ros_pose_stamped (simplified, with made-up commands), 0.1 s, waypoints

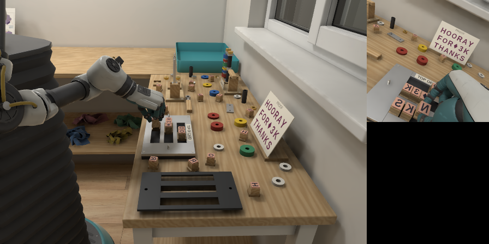R 278 -367 70, 28 3 -96, 50 -86 12, 8, tips 15 31 124, 15 62 125, 7 45 63, -10 42 56, -22 42 51. Base. Camera -384 -811 473, 79 41 -46, 47 -88 2
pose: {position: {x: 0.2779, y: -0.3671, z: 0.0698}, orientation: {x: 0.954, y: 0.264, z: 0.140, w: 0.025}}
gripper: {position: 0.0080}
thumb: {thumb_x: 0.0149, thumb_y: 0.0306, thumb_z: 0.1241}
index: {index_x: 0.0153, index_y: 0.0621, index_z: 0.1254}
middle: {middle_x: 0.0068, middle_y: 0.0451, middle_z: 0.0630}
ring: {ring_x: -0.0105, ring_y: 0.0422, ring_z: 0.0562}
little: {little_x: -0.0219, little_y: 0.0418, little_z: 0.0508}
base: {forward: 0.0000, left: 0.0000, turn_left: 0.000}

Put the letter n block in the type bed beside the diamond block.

pose: {position: {x: 0.2779, y: -0.3669, z: 0.0524}, orientation: {x: 0.955, y: 0.258, z: 0.142, w: 0.022}}
gripper: {position: 0.0000}
thumb: {thumb_x: 0.0161, thumb_y: 0.0454, thumb_z: 0.1195}
index: {index_x: 0.0173, index_y: 0.0477, index_z: 0.1204}
middle: {middle_x: 0.0066, middle_y: 0.0441, middle_z: 0.0642}
ring: {ring_x: -0.0096, ring_y: 0.0414, ring_z: 0.0570}
little: {little_x: -0.0214, little_y: 0.0418, little_z: 0.0507}
base: {forward: 0.0004, left: 0.0000, turn_left: 0.000}
